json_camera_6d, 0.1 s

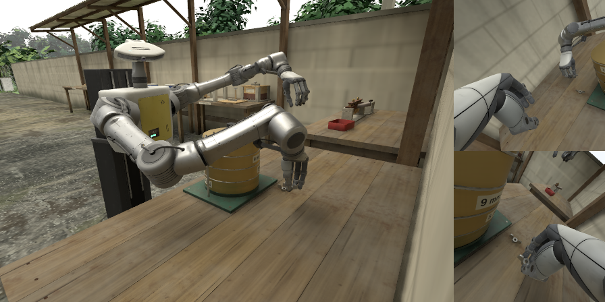R 205 109 775, 4 94 33, 52 -30 80, 10, tips 16 35 134, 25 62 136, 7 61 135, -12 57 131. L 289 -205 1029, 12 99 10, -42 -4 90, 30, tips 15 -28 134, 25 -74 136, 7 -73 135, -11 -74 132. Base. Camera 424, -2 -95 -32
{"right": {"position": [0.205, 0.109, 0.775], "rotation": [-0.851, -0.144, 0.504, 0.523, -0.301, 0.797], "gripper": 0.010, "thumb": [0.016, 0.035, 0.134], "index": [0.025, 0.062, 0.136], "middle": [0.007, 0.061, 0.135], "ring": [-0.012, 0.057, 0.131]}, "left": {"position": [0.289, -0.205, 1.029], "rotation": [-0.897, 0.154, -0.415, -0.425, -0.036, 0.905], "gripper": 0.030, "thumb": [0.015, -0.028, 0.134], "index": [0.025, -0.074, 0.136], "middle": [0.007, -0.073, 0.135], "ring": [-0.011, -0.074, 0.132]}, "base": [0.000, 0.000, 0.000]}

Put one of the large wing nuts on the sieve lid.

{"right": {"position": [0.178, 0.065, 0.763], "rotation": [-0.825, -0.163, 0.542, 0.565, -0.294, 0.771], "gripper": 0.000, "thumb": [0.017, 0.046, 0.131], "index": [0.023, 0.055, 0.133], "middle": [0.007, 0.059, 0.134], "ring": [-0.011, 0.055, 0.131]}, "left": {"position": [0.289, -0.205, 1.029], "rotation": [-0.897, 0.155, -0.415, -0.425, -0.037, 0.905], "gripper": 0.030, "thumb": [0.015, -0.027, 0.134], "index": [0.025, -0.074, 0.135], "middle": [0.007, -0.073, 0.135], "ring": [-0.011, -0.074, 0.132]}, "base": [0.000, 0.000, 0.000]}
